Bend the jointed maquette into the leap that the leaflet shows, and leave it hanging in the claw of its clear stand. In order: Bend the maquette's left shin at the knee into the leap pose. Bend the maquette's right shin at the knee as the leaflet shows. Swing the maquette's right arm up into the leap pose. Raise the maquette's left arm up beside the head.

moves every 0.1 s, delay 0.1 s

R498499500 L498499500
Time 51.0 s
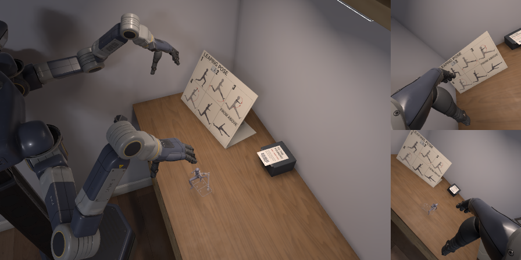C548 R483674372500600500581500558096t515488623i521606624m504606625r487607622l472604602e425678317 L469676496500600500419500442096t515512623i521394624m504394625r487393622l472396602e391673504

B499497499
B497488498
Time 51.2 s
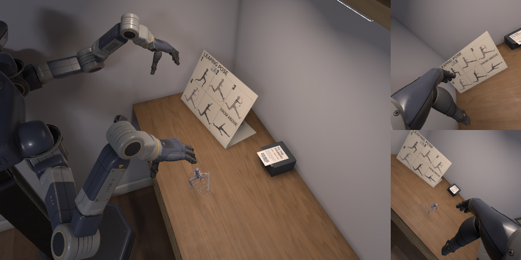C548 R483674372500600500581500558096t515488623i521606624m504606625r487607622l472604602e425678317 L469676496500600500419500442096t515512623i521394624m504394625r487393622l472396602e391673504

B493476495
B490465493
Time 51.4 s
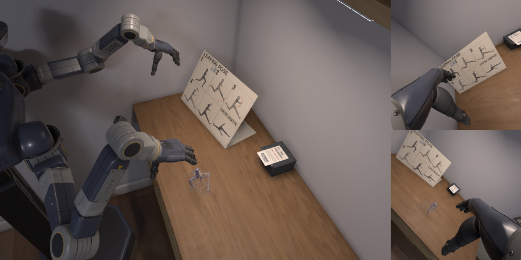C548 R483673368500600499582500558096t515488623i521606624m504606625r487607622l472604602e426678311 L471676492500600499418499442096t515512623i521394624m504394625r487393622l472396602e393673499

B488457491
B486450490
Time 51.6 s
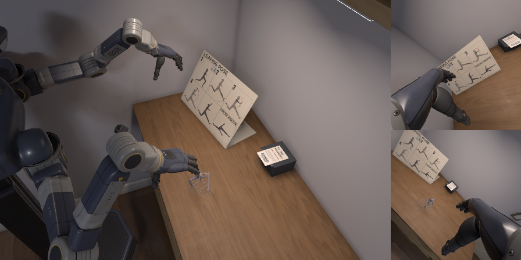C548 R485673360500600500582500557096t515488623i521606624m504606625r487607622l472604602e427678307 L474676483500600500418500443096t515512623i521394624m504394625r487393622l472396602e395673494

B484446489
B484446489
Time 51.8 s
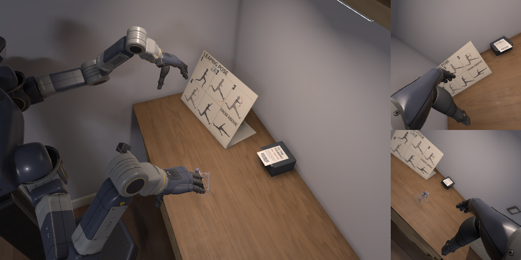C548 R489674345500600500583500555096t515488623i521606624m504606625r487607622l472604602e429678295 L480676469500600500417500444096t515512623i521394624m504394625r487393622l472396602e400673483

B485449489
B487453490
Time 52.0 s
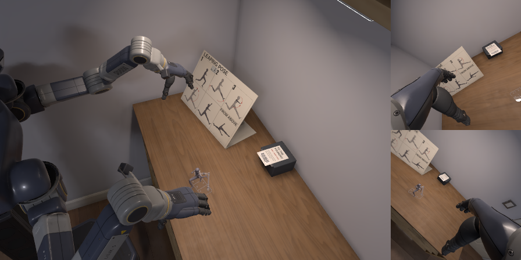C548 R493674327500600500584500554096t515488623i521606624m504606625r487607622l472604602e433678275 L486676451500600500416500446096t515512623i521394624m504394625r487393622l472396602e408673464

B489460492
B491469494
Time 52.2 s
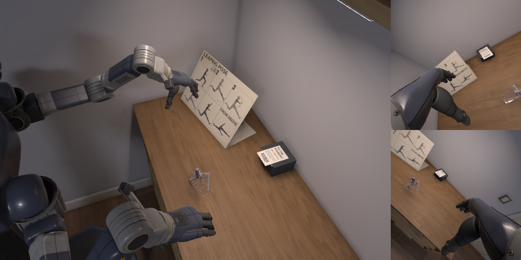C548 R495674316500600500585500553096t515488623i521606624m504606625r487607622l472604602e434678265 L490676440500600500415500447096t515512623i521394624m504394625r487393622l472396602e412673454

B494480496
B498492498
